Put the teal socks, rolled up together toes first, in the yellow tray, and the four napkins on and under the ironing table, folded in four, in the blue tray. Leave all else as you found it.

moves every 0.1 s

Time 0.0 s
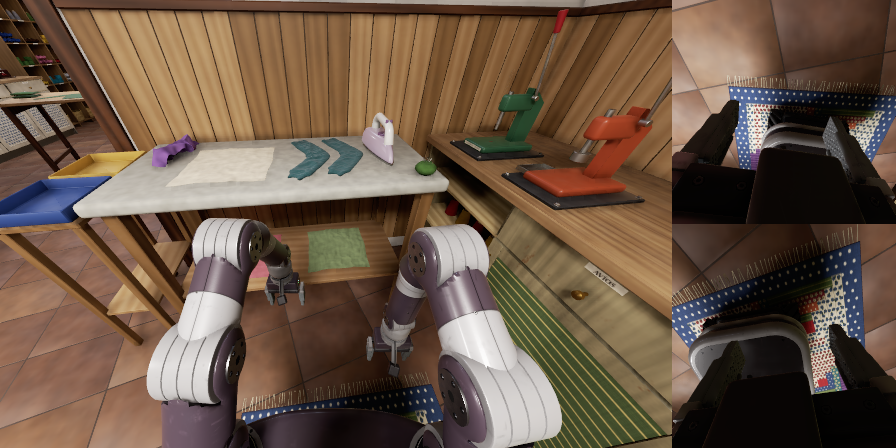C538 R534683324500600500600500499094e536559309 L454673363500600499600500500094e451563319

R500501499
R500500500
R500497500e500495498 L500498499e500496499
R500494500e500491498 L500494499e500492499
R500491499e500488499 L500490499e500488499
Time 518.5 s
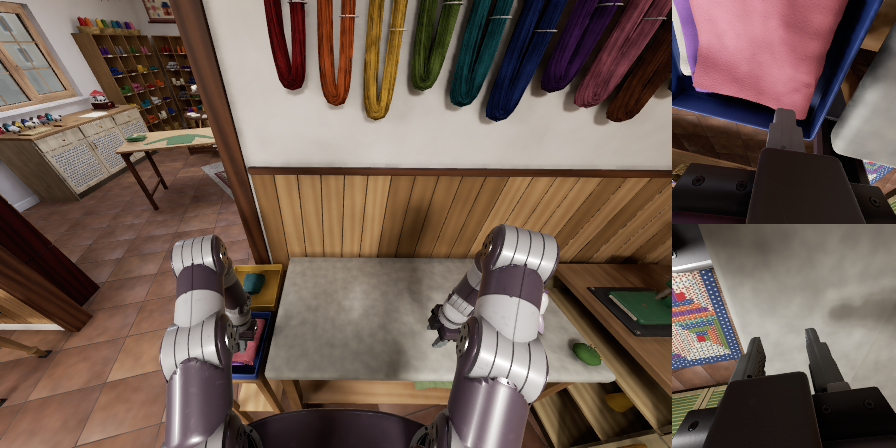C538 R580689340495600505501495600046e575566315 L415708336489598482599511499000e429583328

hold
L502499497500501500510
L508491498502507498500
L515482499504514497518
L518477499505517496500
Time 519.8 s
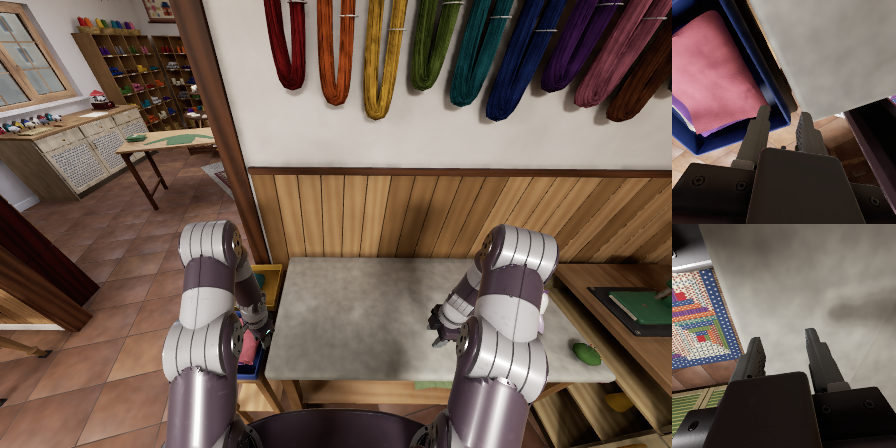C538 R580689340495600505501495600046e574566315 L436695338495600495578501438031e442569324

L523498498501519498503
L522498498501519497500
L522498499501519497503
L522498499501520498500
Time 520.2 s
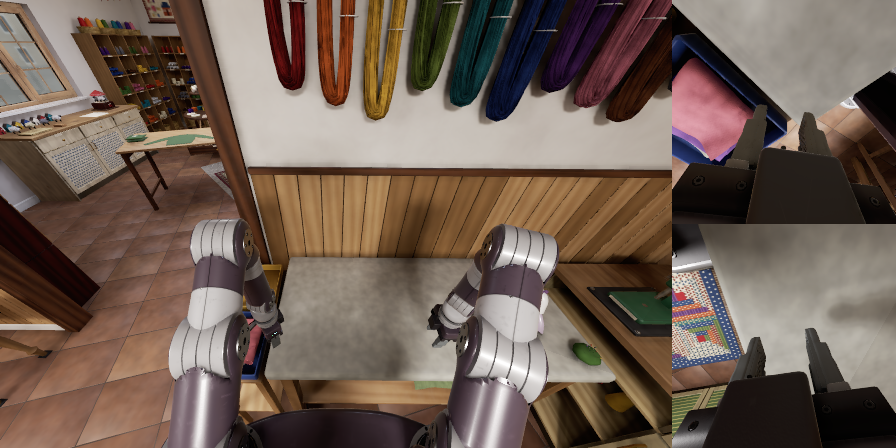C538 R580689340495600505500495600046e574566315 L445694339498600498558499418037e448567323

L522498498500520498503
L523497498500519498500
L523497500501519498503
L522497500501519498500
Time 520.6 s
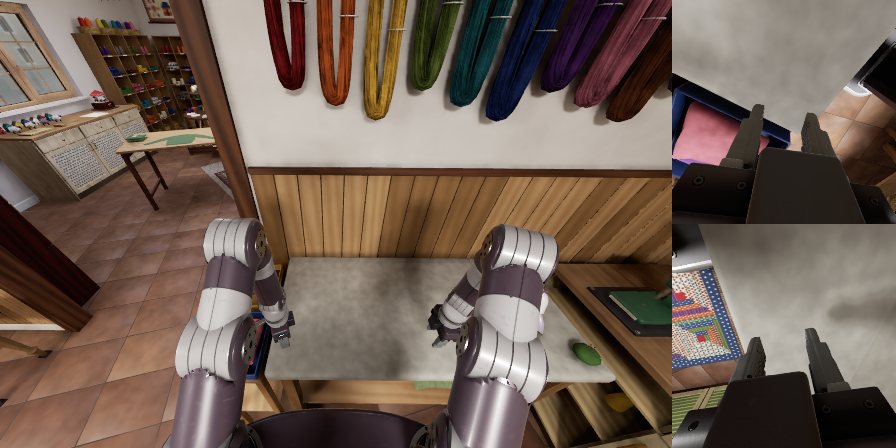C538 R580689340495600505501495600046e574566315 L454693339501600498532498405043e454566322

L522496500501519497503
L522496501500520497500
L521496501500518498500
L514498500501511499500
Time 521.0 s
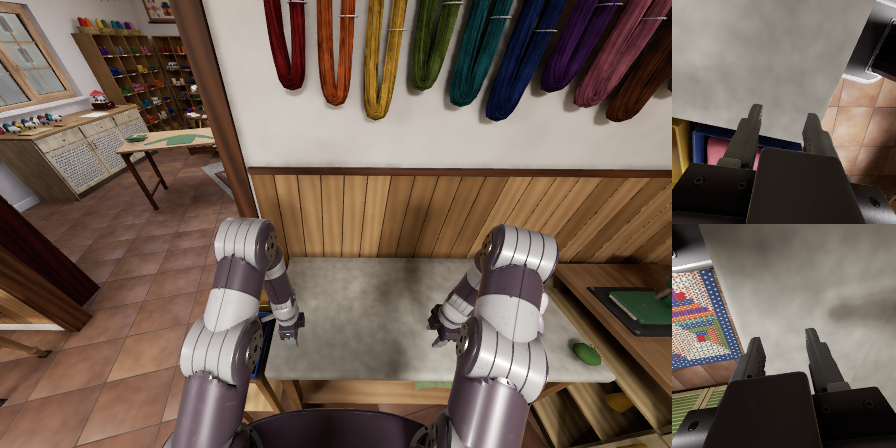C538 R580689340495600505501495600046e574566315 L463691339504600498504498400046e460565321

L506499499501504499500
hold
hold
hold
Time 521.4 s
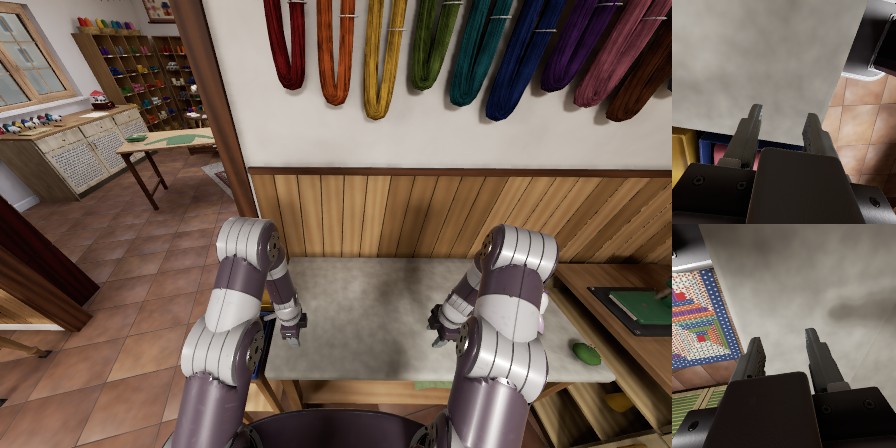C538 R580689340495600505501495600046e574566315 L464691339505600499500499400046e460565321

R500502498
R499502500501500500500
R497501504503500500500
R494501507504500500500
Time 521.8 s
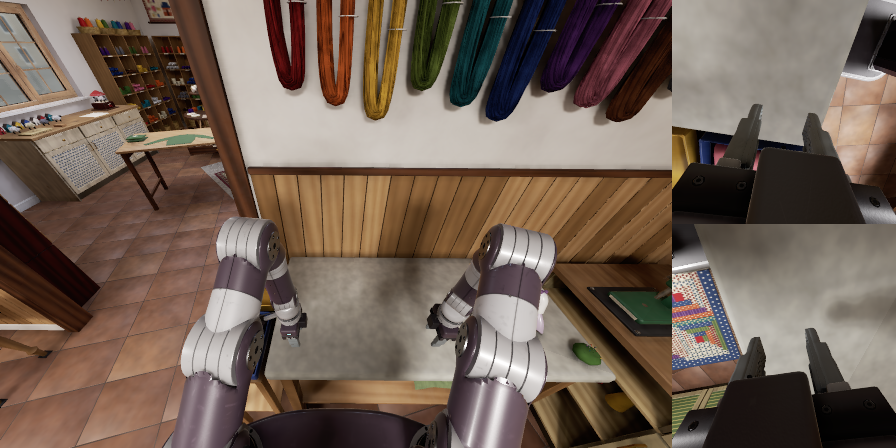C538 R579689341495600507501493600046e573566315 L464691339505600499500499400046e460565321

R492501509504500500500
R491501512505500499500
R490501514506500499500
R490500515507500498500
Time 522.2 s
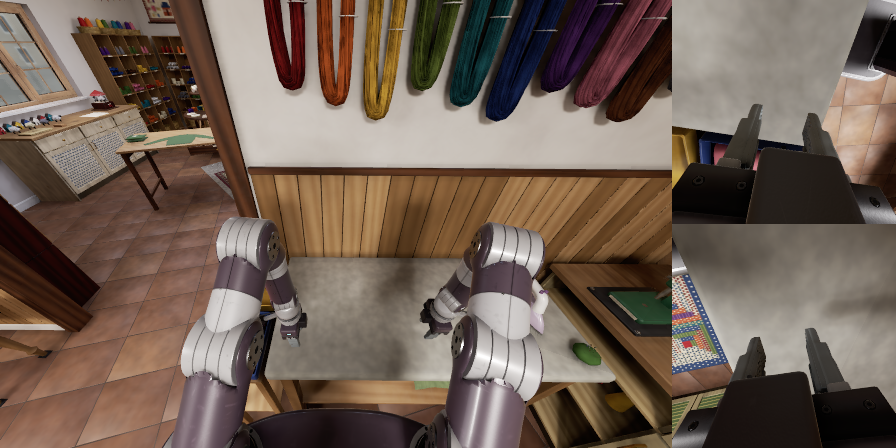C538 R575688348497599513501487599046e570566317 L464691339505600499500499400046e460565321

R490500514507500497500
R489500513506501496500
R489500511505501496500
R489500508504501495500
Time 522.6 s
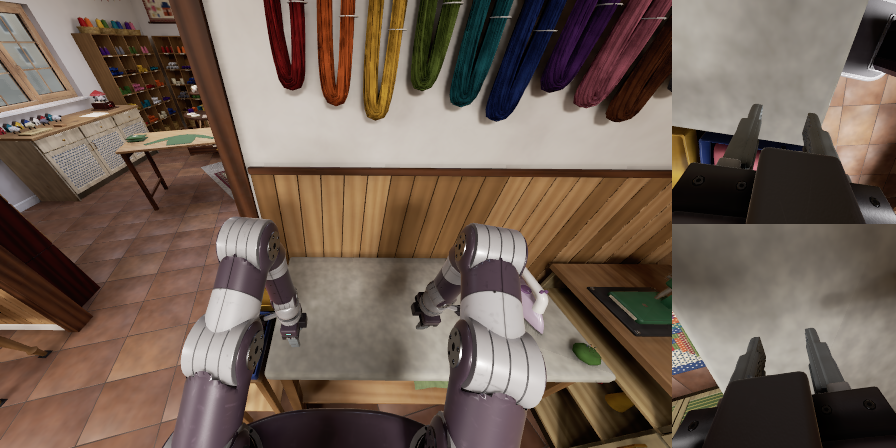C538 R570687355503598521501479598046e563566317 L464691339505600499500499400046e460565321

R488501504503501495500
R487502500501501495500e478503510
R486503495499501496500e479503509
R484504490497502497500e479504507
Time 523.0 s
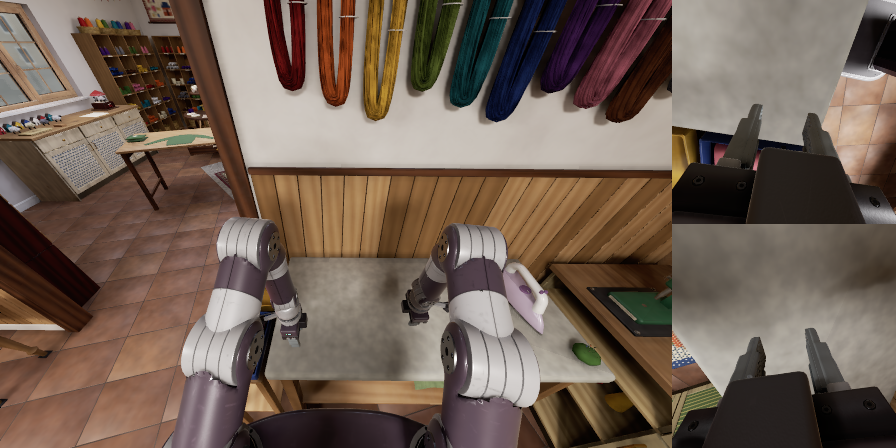C538 R564687357510597522501477597046e556566318 L464691339505600499500499400046e460566321

R481505486495502498500e477508497 Le495505504
R478505483494501499500e477508496
R473506480493500502500e478508497 Le495505505
R472506480493500503500e480507500
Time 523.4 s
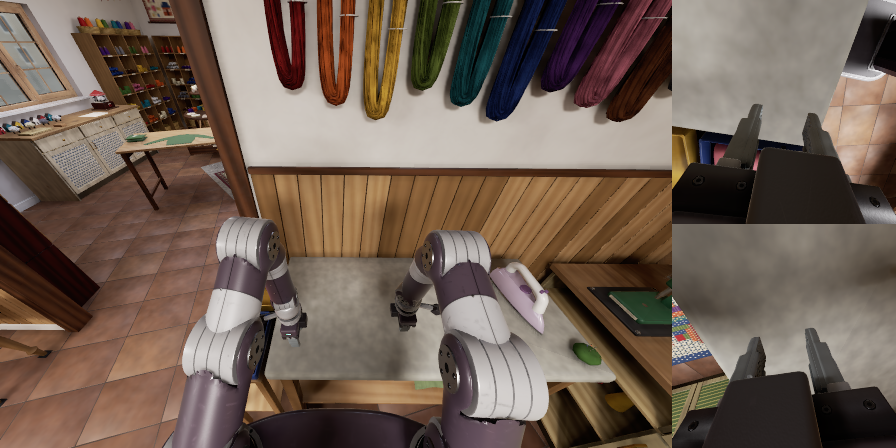C538 R555688352512598514502486599046e548568314 L464691339505600499500499400046e461565321

R471506480493500505500e482507500 Le495505505
R471506481493499506500e484506500
R472504483494499507500e485507499 Le495505505
R474503484494499507500e487506500
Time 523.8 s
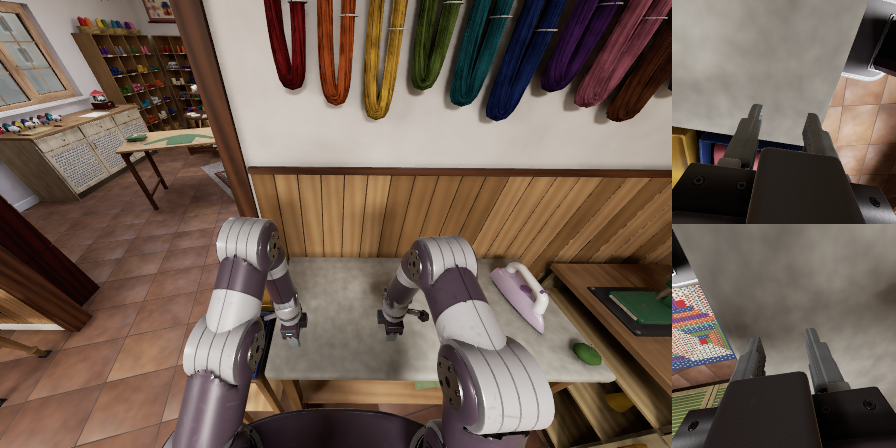C538 R542690344505600504502496600046e542569312 L464691339505600499500499400046e461565321

R477502486496499506500e489505500
R480502488497499506500e490507499 Le494505504
R485501492497500505500e492505501
R490500494498500504500e494504503
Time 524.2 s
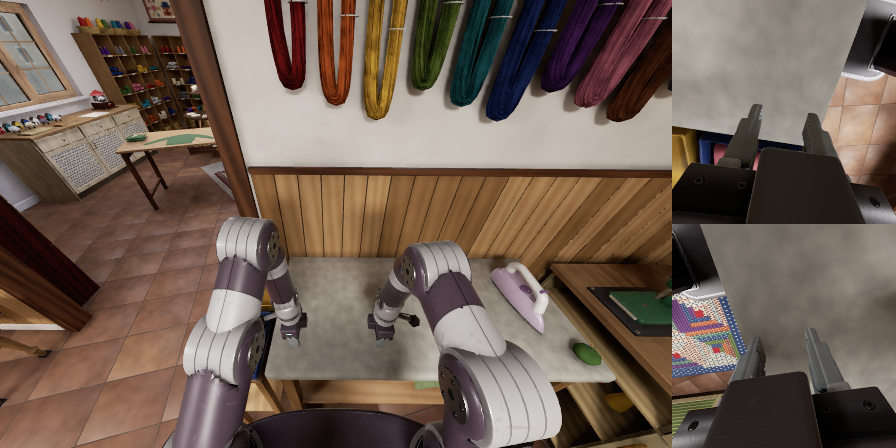C538 R532691340497600499500501600046e539570310 L464691339505600499500499400046e461565321

R495501496e495504504
Re496504504
R501500499500500501500
hold
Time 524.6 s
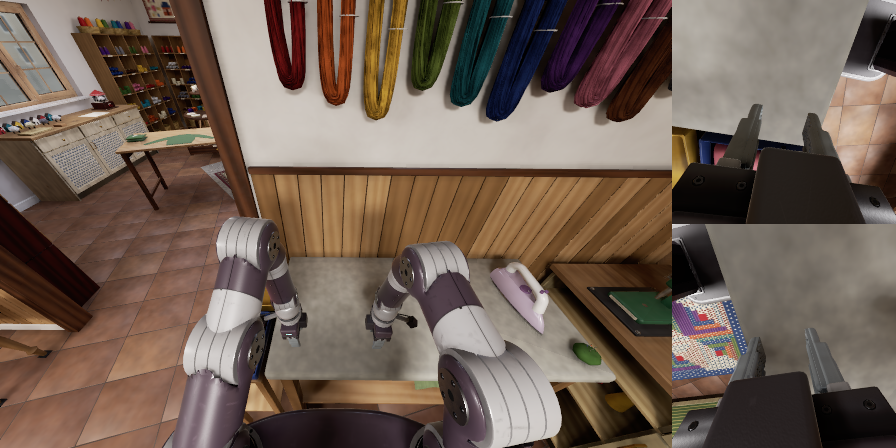C538 R531691339495600498500502600046e539570310 L464691339505600499500499400046e461565321

hold
hold
hold
R502500498
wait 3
B500498500
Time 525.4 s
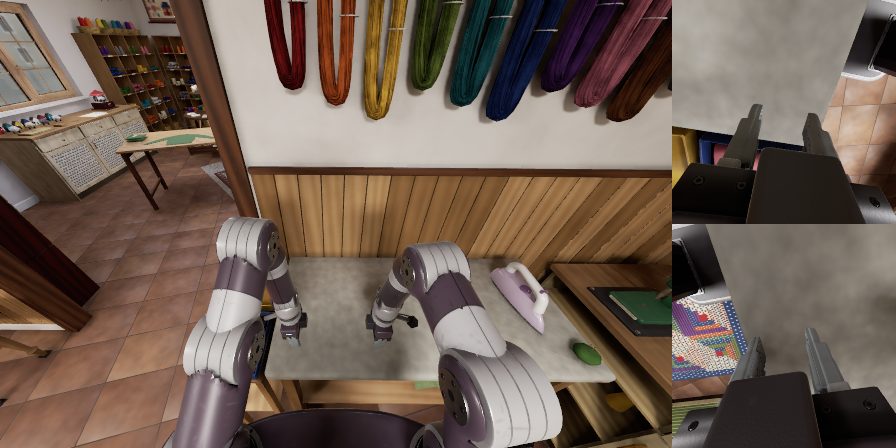C538 R531691339495600498500502600046e539570310 L464691339505600499500499400046e461565321

B498494500
B496487500
B494480500
B491473500
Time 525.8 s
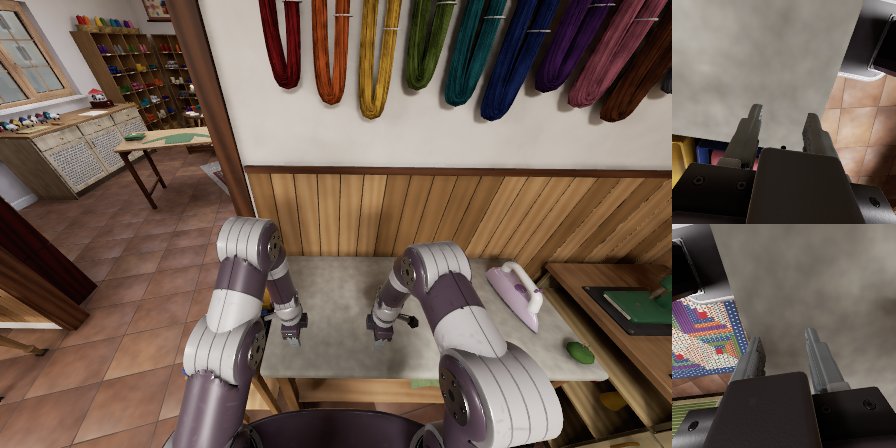C538 R532691339495600498500502600046e539570310 L465691339505600499500499400046e461565321

B489467499
R502500498 B488460499
B486455500
B484450500
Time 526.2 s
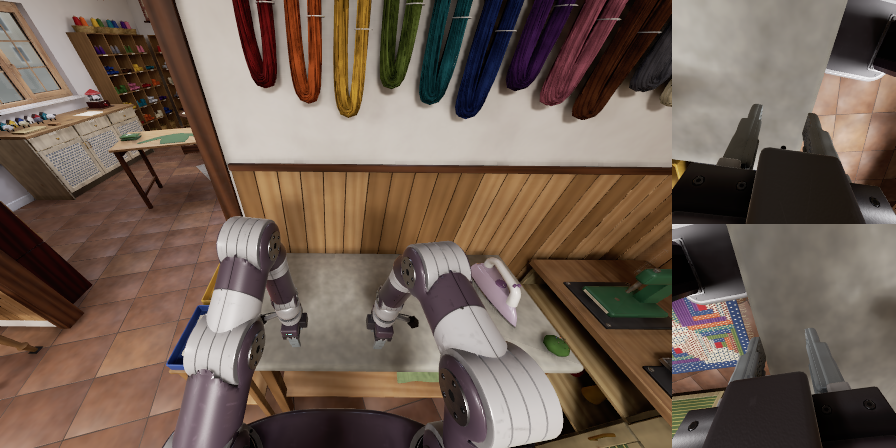C538 R531691339495600498500502600046e537570310 L465691339505600499500499400046e459565321

B483445500
B482441499
B481438499
B480435499
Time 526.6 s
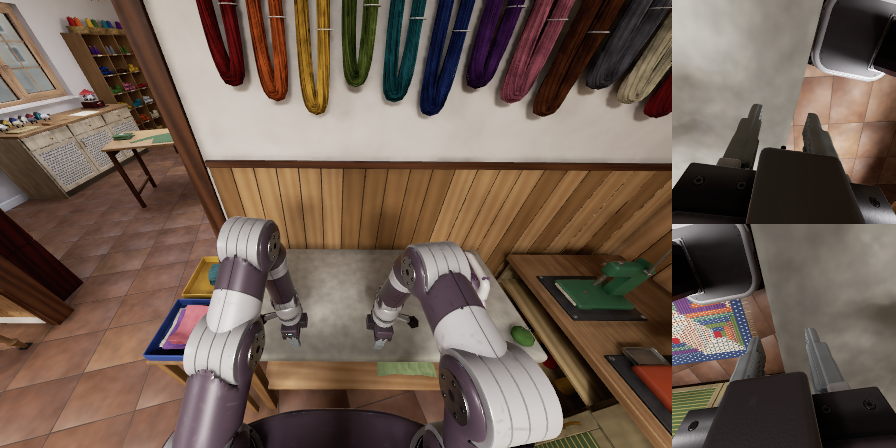C538 R531691339495600498500502600046e536570311 L465691339505600499500499400046e458565322

B479433500
B478431500
B479429500
B479430499
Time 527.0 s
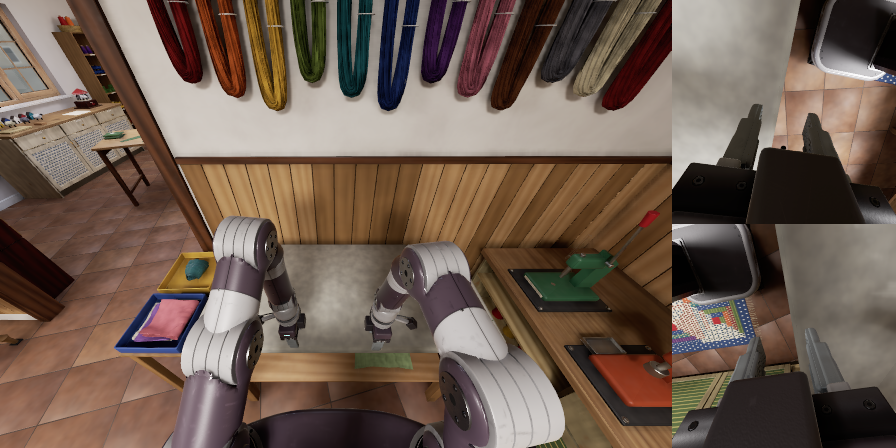C539 R528691336495600498500502600046e530569306 L461691337504600498500498400046e452564318

B478433499
L498503495 B478433499
B479435499
L502503497499500500500 B481439499
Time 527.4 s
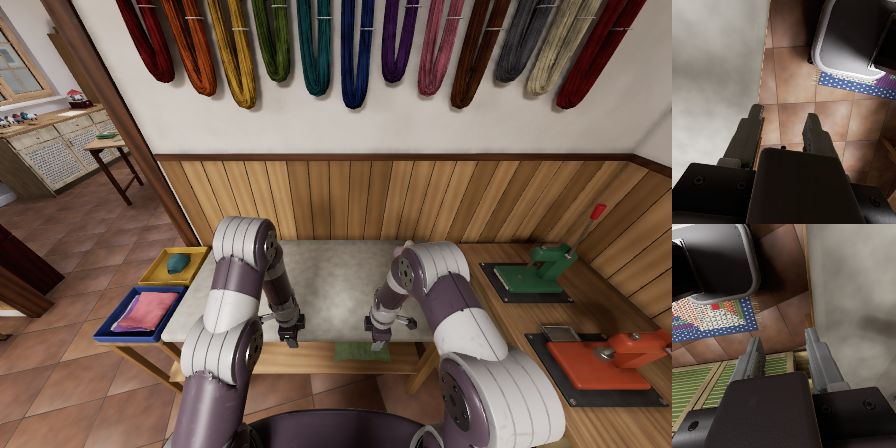C538 R528691337495600498500502600046e531569307 L461691337505600498500498400046e453565319

B482441500
B483445500
L498502496 B484450500
B486456499
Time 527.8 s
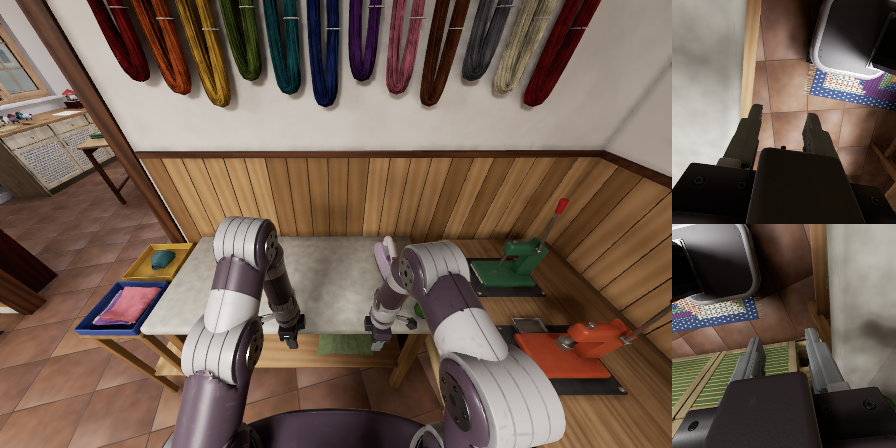C538 R528691337495600498500502600046e534569306 L461691337504600498500498400046e456565318

B488462499
B490467500
B492473500
B494480500
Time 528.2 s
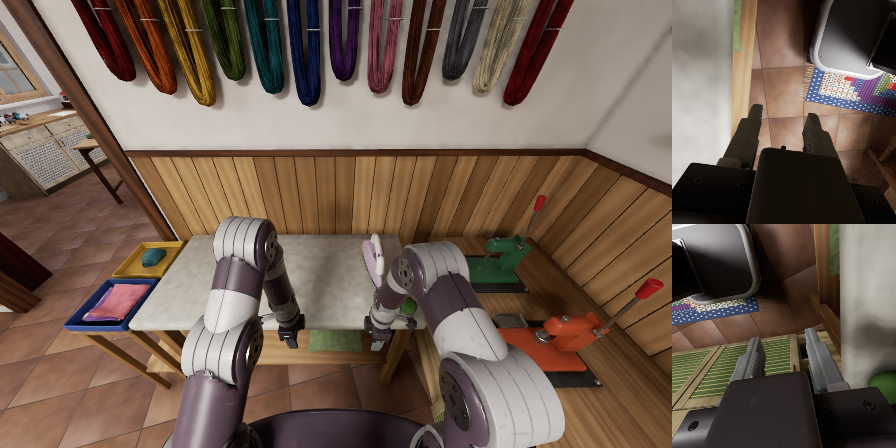C538 R528691337495600498500502600046e532569307 L461691337504600498500498400046e454565319

B495488500
B497494500
hold
hold
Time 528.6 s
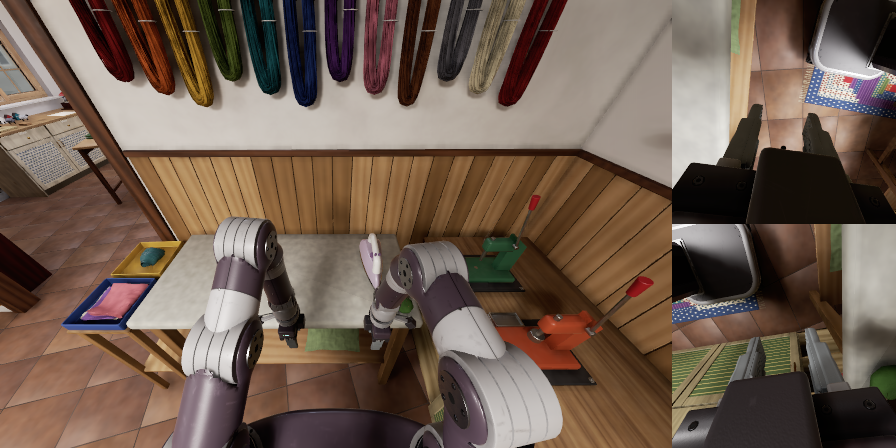C538 R528691338495600498500502600046e534570308 L461691338504600498500498400046e456566320

hold
hold
L499502497 B500500500
R499502499 L499504498
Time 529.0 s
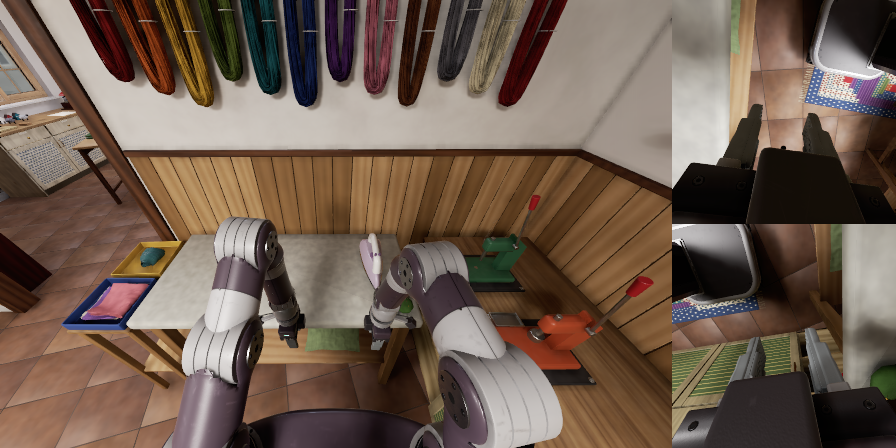C538 R528691338495600498500502600046e534570308 L461691338504600498500498400046e456566320

R499505499e501509507 L499506498e499510504
R499508498e501512506 L499509497e499513503
R499510498e501516505 L499512497e499516503
R499513498e501519505 L500515497e499519504
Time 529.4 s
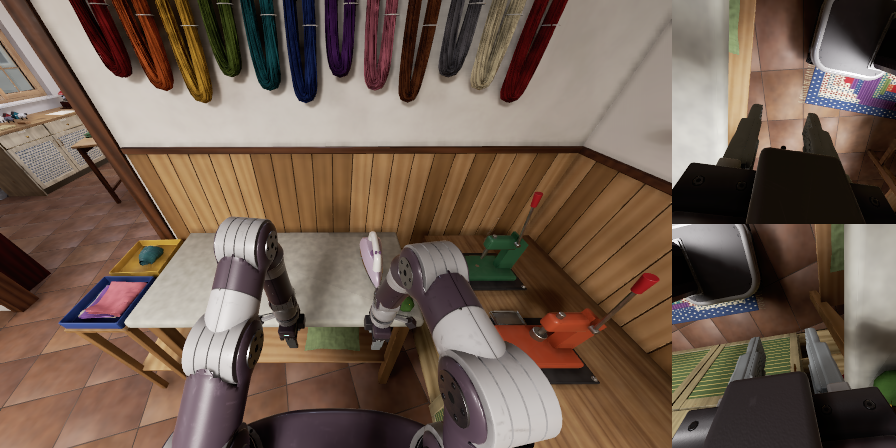C538 R528691338495600498500502600046e534569308 L461691338504600498500498400046e456565320

R499517498e501522506 L500518497e500522504
R499520499e500525507 L499521498e499525504
R499523499e500527507 L499524498e499528505
R499526498e500530508 L499527497e499530506
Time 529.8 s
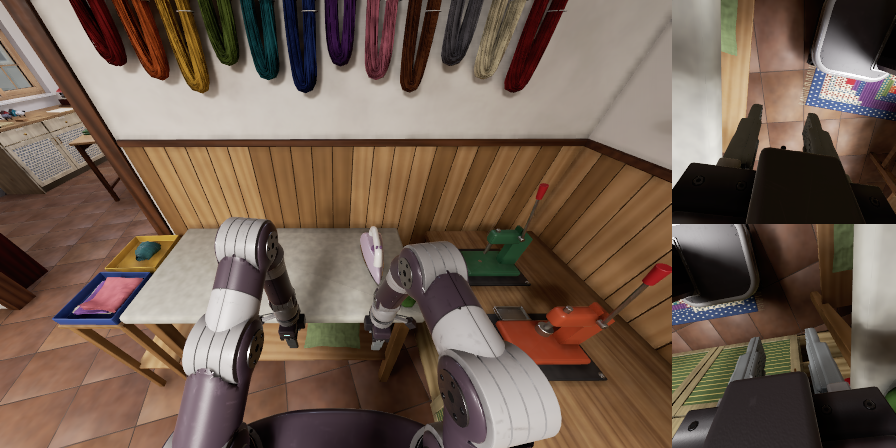C538 R528692338495600498500502600046e535569309 L461692338504600498500498400046e456565320

R499527498e500530508 L499528497e500531507
R499523499e500528507 L499525497e499528505
R499521499e500526506 L499523498e499526504
R500521498e501526506 L499522497e499526504
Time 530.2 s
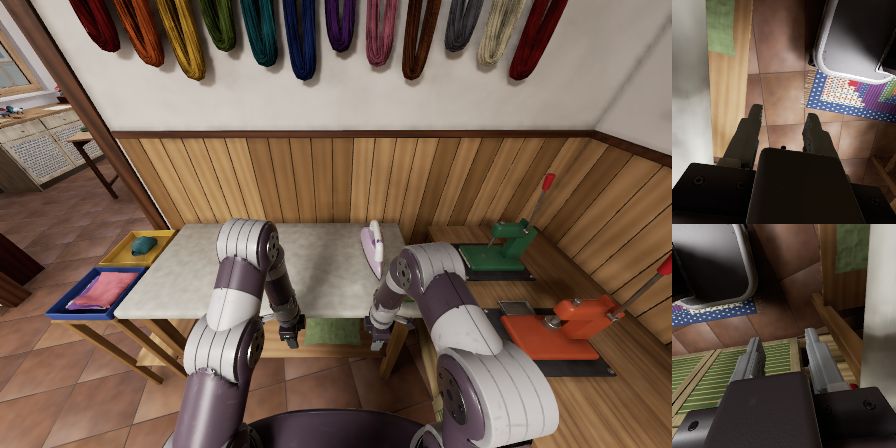C538 R528693338495600498500502600046e534570309 L461693338504600498500498400046e456566321

R500521498e500525506 L500522497e499526504
R499521498e500526506 L500523497e499526504
R499520498e500525505 L499522497e499526503
R499521499e500525505 L499522497e499526503
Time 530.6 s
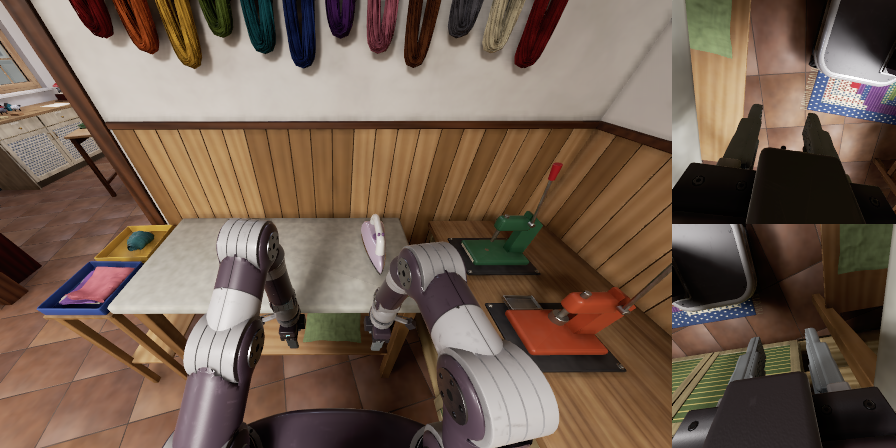C538 R528693338495600498500502600046e534571309 L461693338504600498500498400046e456567321

R499522499e500527506 L499523497e499527504
R499521499e500526506 L499523497e499526504
R499522499e500526506 L499523498e499527504
R499522498e500526506 L500522497e499526503
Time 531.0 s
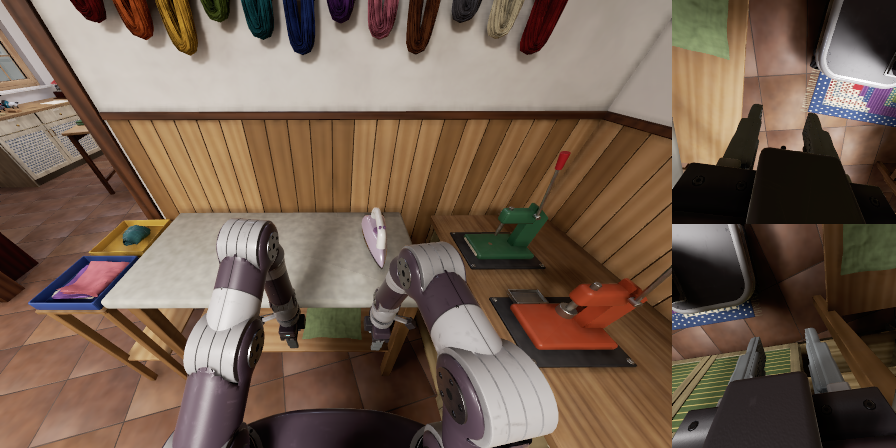C538 R528693338495600498500502600046e534570310 L461693339504600498500498400046e456566321

R500522498e500526506 L500523497e500527504
R500521499e501526505 L499523497e499527504
R499521499e500525505 L499522498e499526504
R499520499e500525505 L499521498e499525503
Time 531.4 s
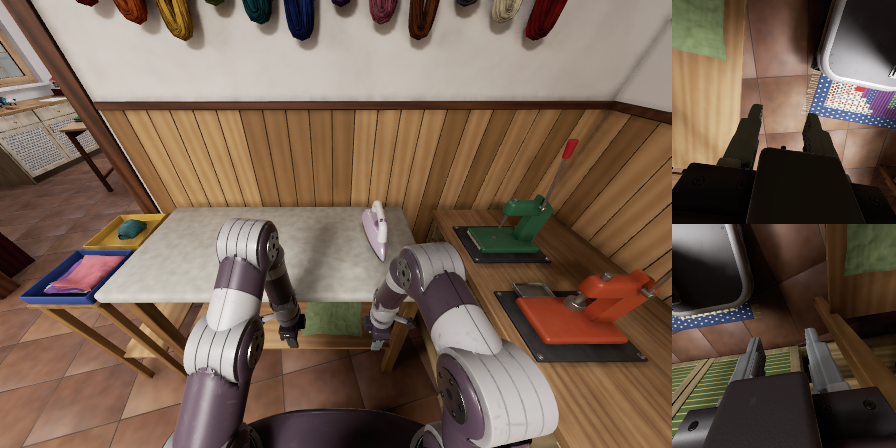C538 R528693339495600498500502600046e535570310 L461693339504600498500498400046e456566321

R499522498e500526506 L500523498e500527504
R500521499e500526505 L500523497e499527504
R499520499e500525505 L499522497e499525503
R499521499e500526506 L499523497e499526504
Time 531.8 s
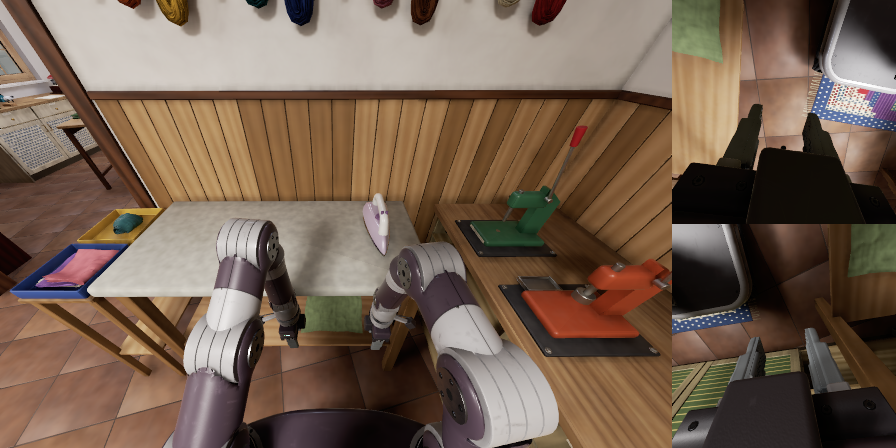C538 R528693339495600498500502600046e535571310 L461693339504600498500498400046e456567322

R499522498e500526506 L500523498e499526504
R500520499e500525505 L500521498e499525503
R500521499e500525505 L499522498e499525503
R499522499e500526505 L499523498e499526504
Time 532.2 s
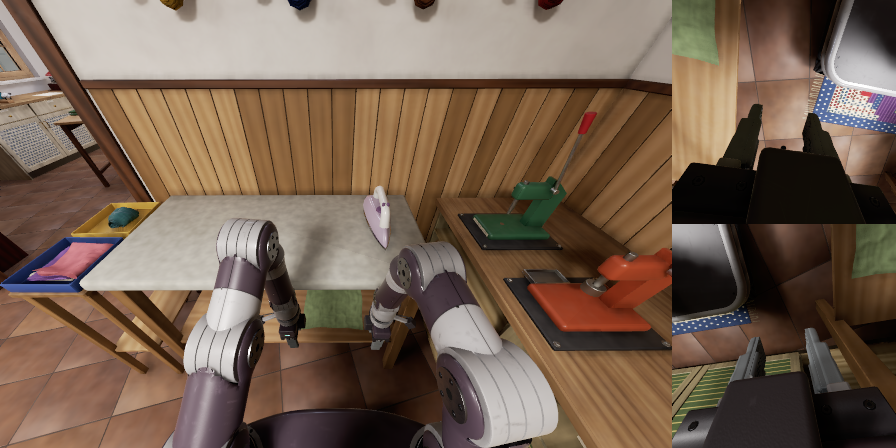C538 R528693339495600498500502600046e535571310 L461693339504600498500498400046e456567322

R499522498e500526505 L499523497e499526504
R499520499e500524505 L500521497e499524503
R500519499e500524505 L500521498e499524503
R500520499e500524505 L500521498e499525503
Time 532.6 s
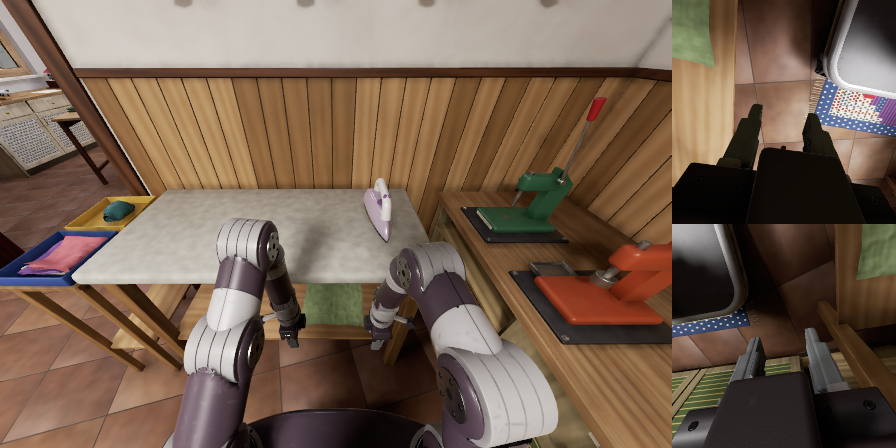C538 R528693339495600498500502600046e535570310 L461693339504600498500498400046e456566322

R500522499e500526505 L499522498e499526503
R499522499e500526505 L499522498e499526503
R499522499e500526505 L499523498e499527504
R499521499e500525505 L500523498e500526504
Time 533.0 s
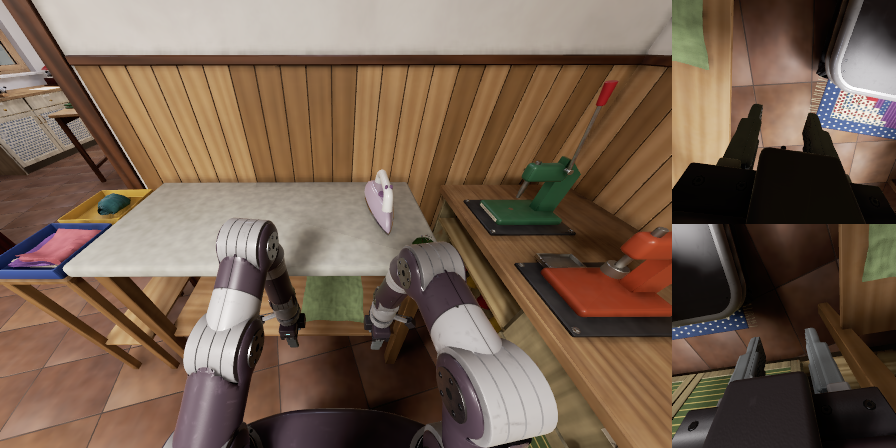C538 R528693339495600498500502600046e535571310 L461693339504600498500498400046e456567322

R500521498e500525505 L500522498e500526504
R500520499e500524505 L499521498e499524503
R500520499e500524504 L499521498e499524503
R499518499e500523503 L500519498e499523502
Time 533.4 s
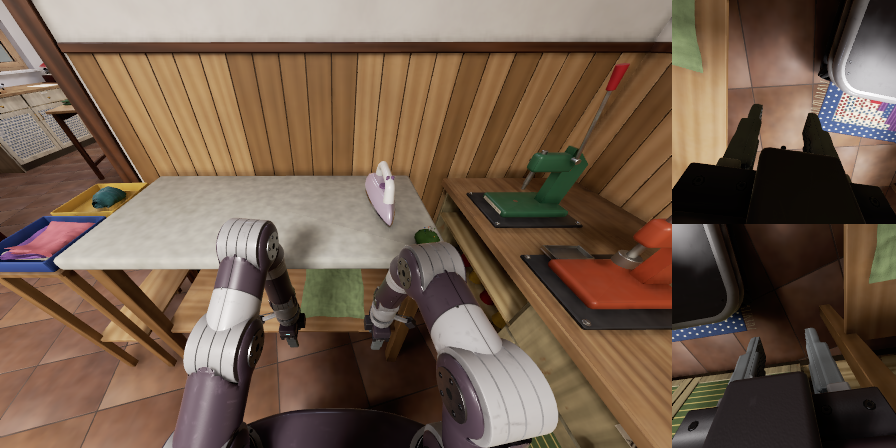C538 R528693339495600498500502600046e535571310 L461693339504600498500498400046e456567322

R499515499e500520502 L500516498e499520500
R499511499e500516503 L499513497e499517501
R500508499e500513504 L499510498e499513502
R500505499 L500506499
